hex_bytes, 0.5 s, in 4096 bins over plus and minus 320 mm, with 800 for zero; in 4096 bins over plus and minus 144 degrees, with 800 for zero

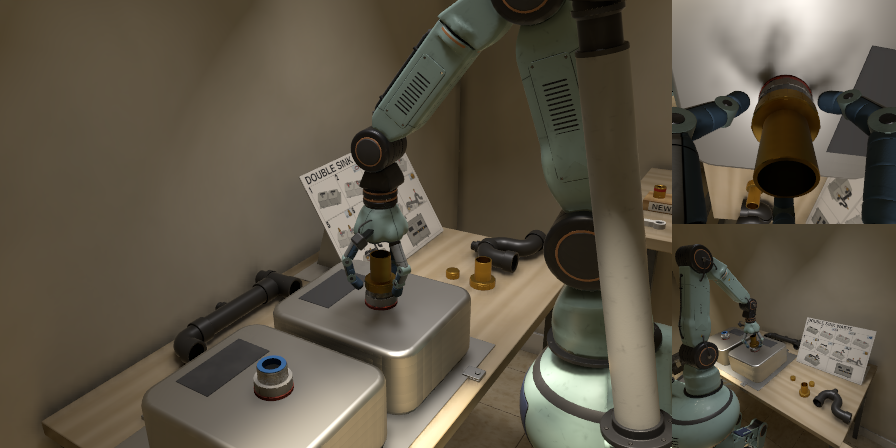R 56 555 1044, 0 100 -1, -54 0 84, 68, tips 0 -42 146, 36 21 146, -36 21 146. Base. Camera 725, -2 39 92, 100 5 0

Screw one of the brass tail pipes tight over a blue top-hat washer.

8078078007FD7FB4BE85C800800800800800800800800800800800800
